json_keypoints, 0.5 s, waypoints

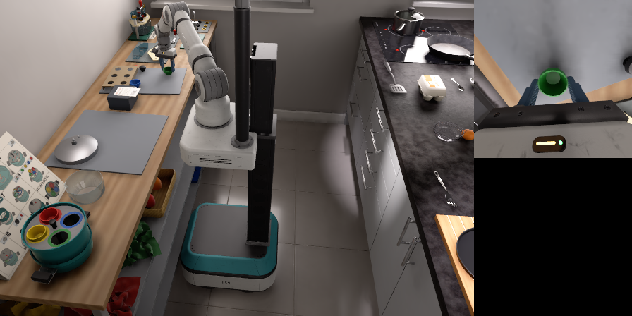R 413 -595 41, -1 0 -100, 96 -27 -1, 55. Base. Camera -191 1341 1106, 9 -75 -66, -99 -11 -1
{"arm": {"points": [414.1, -595.1, 160.9, 377.2, -584.9, 41.2, 449.3, -604.9, 40.6]}, "base": [0.0, 0.0, 0.000]}

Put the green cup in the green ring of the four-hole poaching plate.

{"arm": {"points": [416.0, -559.4, 183.4, 379.8, -549.8, 63.8, 450.2, -568.1, 63.1]}, "base": [0.1, 0.0, 0.000]}
